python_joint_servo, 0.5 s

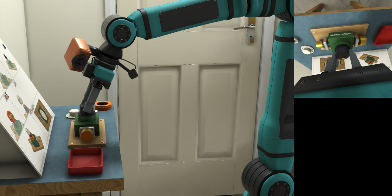R joints -25 -9 110 0 53 0, 600 256 967, 38 18 -91, -43 90 0, 37. Camera 245 1360 1344, 16 -94 -30, -99 -16 0
arm.servo_j([-0.444, -0.154, 1.923, -0.003, 0.933, -0.001])
arm.gripper.move(0.037)

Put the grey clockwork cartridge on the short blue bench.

arm.servo_j([-0.435, -0.164, 1.880, -0.003, 0.987, -0.002])
arm.gripper.move(0.000)
